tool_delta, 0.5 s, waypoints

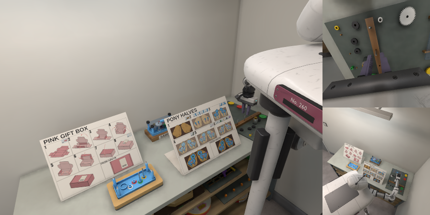R 510 638 1051, 0 100 1, -56 -1 83, 22. Base. Camera 730, -4 46 89, 100 9 0

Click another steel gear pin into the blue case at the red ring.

R500499543 B500500500
